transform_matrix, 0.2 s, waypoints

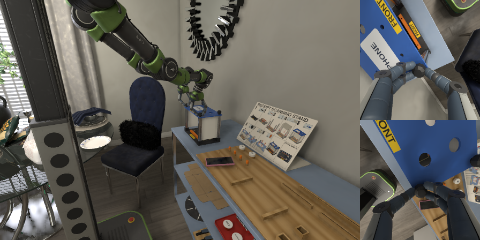R 649 6 230, 17 -10 -98, 86 -48 19, 16, tips 0 -17 144, 12 16 146, -12 17 146. L 692 252 230, 13 -15 -98, -66 73 -19, 16, tips 0 16 144, 12 -17 146, -12 -17 146. Base. Camera 21 -887 582, 45 83 -34, 88 -48 -2
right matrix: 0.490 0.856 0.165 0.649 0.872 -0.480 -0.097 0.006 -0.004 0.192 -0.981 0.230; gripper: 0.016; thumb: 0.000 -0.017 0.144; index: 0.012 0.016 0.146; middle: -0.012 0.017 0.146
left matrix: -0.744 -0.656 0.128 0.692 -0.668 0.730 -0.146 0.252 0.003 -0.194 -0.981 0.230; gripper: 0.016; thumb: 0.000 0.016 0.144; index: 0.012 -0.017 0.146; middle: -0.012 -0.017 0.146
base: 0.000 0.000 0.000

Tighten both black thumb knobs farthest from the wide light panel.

right matrix: 0.792 0.600 0.113 0.648 0.611 -0.776 -0.156 0.007 -0.006 0.192 -0.981 0.230; gripper: 0.001; thumb: 0.000 0.006 0.133; index: 0.012 -0.002 0.138; middle: -0.012 -0.002 0.138
left matrix: -0.946 -0.319 0.059 0.692 -0.324 0.929 -0.177 0.253 0.002 -0.187 -0.982 0.230; gripper: 0.001; thumb: 0.000 -0.006 0.133; index: 0.012 0.003 0.138; middle: -0.012 0.003 0.138
